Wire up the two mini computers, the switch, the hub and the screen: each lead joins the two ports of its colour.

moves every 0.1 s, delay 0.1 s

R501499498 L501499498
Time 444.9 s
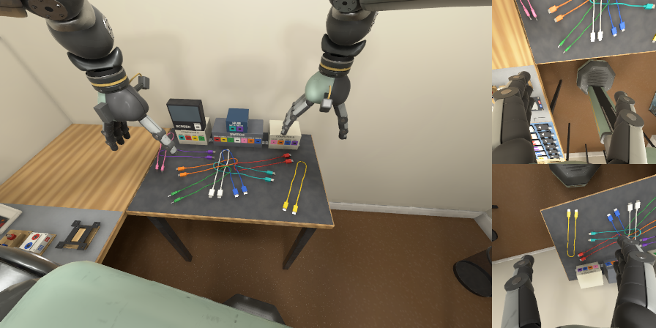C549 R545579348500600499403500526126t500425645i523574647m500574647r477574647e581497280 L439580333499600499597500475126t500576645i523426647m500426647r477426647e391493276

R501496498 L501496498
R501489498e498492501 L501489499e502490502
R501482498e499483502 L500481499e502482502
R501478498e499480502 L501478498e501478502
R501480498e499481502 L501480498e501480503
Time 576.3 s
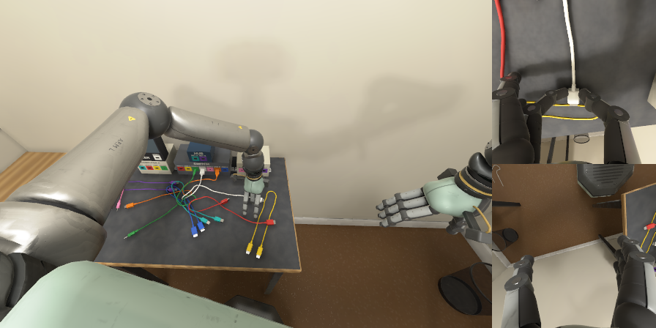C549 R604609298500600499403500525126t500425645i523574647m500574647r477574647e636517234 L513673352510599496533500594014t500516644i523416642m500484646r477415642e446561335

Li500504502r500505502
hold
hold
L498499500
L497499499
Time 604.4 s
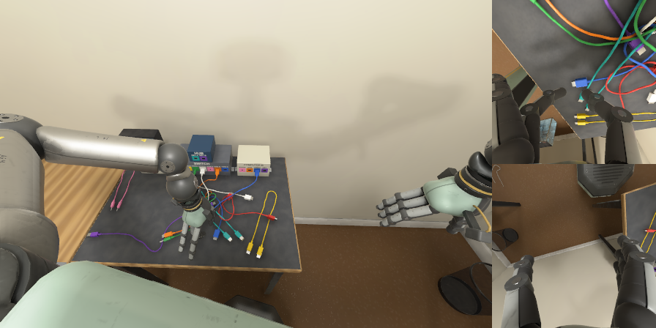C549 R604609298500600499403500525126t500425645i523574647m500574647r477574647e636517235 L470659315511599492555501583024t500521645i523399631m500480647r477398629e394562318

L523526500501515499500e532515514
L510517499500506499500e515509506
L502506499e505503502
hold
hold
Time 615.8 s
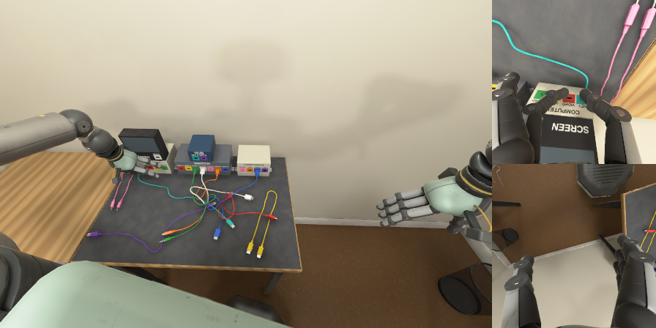C549 R605609298500600499403500525126t500425645i523574647m500574647r477574647e637517235 L391652369500597525401502490017t500518644i523411639m500484646r477410639e368557287

L538501450497461499500i500491492r500491493
L537502451496460499500i500493494r500494495e505498511
L536502451496459498500e507498516
L536502451497459497500r500498498e509498519
L536506450497460498500i500499499
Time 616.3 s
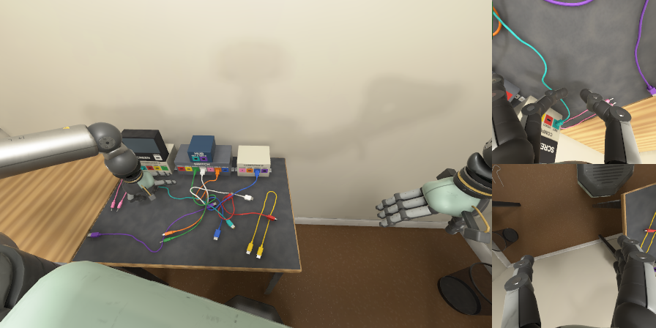C549 R605610298500600499403500525126t500425645i523574647m500574647r477574647e637517235 L410654342486598514434501425018t500519645i523398630m500483646r477398630e368557287

L535510451497461498500
L534518451498464497500
L532524455499468497500
L526528463499477498500
L518528473499487499500
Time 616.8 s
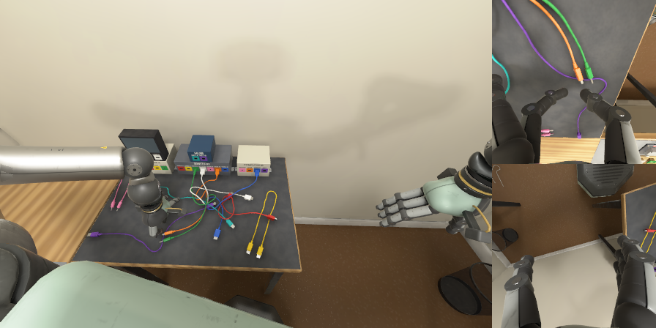C549 R604609298500600499403500525126t500425645i523574647m500574647r477574647e636517235 L428663316485599501494500400018t500519645i523398629m500483646r477398629e374560298

L510518485500494500500
hold
L500500499500500499500
hold
hold
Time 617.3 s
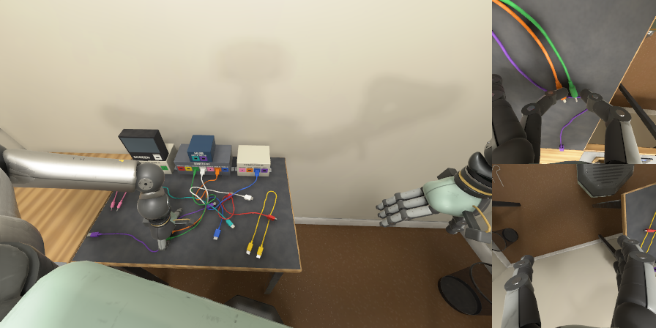C549 R604609298500600499403500525126t500425645i523574647m500574647r477574647e636517235 L432669311486599500502500400018t500519645i523398629m500483646r477398629e378564303

hold
hold
hold
L500499500
hold
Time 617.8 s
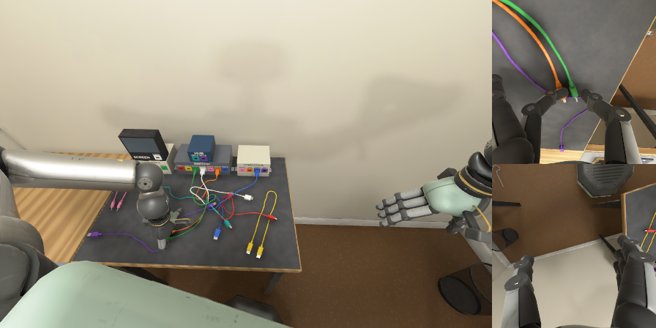C549 R604609298500600499403500525126t500425645i523574647m500574647r477574647e636517235 L432669311486599500502500400018t500519645i523398629m500483646r477398629e378564303

hold
L497500500500501500500
L494500500
L495503499500501500500
L498506499m500498501
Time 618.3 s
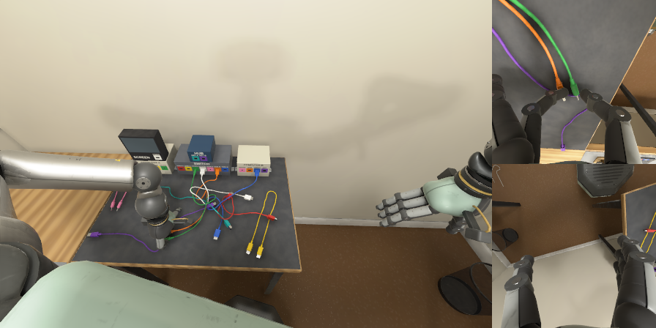C549 R604609298500600499403500525126t500425645i523574647m500574647r477574647e636517235 L431670312486599500501500400017t500519645i523398629m500484646r477398629e377564302

L499508499
L499509500m500495502
L500506500
Lm500494502
L499502499500500500500
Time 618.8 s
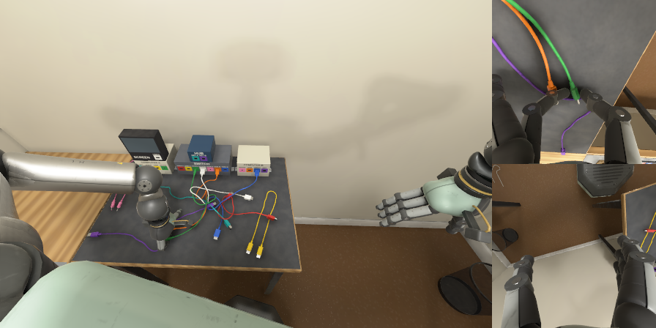C549 R604609298500600499403500525126t500425645i523574647m500574647r477574647e636517235 L430672312486599500500500400016t500519645i523398629m500486646r477398629e377565302

Lm500493502
Lm500493502
L500502500
Lm500495502
hold
